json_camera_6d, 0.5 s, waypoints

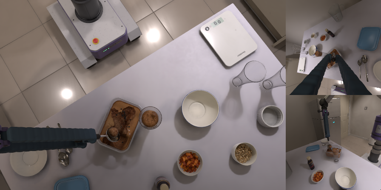R -190 141 753, 57 13 81, -77 44 47, 21. Camera 985, 0 -18 -98
{"arm": {"position": [-0.190, 0.141, 0.753], "rotation": [0.297, 0.888, -0.351, -0.765, 0.441, 0.469], "gripper": 0.021}}

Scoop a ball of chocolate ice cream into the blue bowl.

{"arm": {"position": [-0.166, 0.159, 0.735], "rotation": [0.576, 0.765, -0.288, -0.733, 0.639, 0.231], "gripper": 0.000}}
